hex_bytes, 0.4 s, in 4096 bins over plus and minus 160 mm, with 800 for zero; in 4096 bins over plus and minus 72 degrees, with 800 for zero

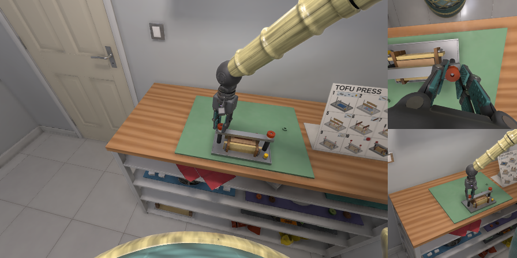R 117 506 544, 0 100 0, -83 0 56, 28. Base. Camera 640, 0 70 72, 100 0 0

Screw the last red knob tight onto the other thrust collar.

7F68068017F780FD7DC53800800800
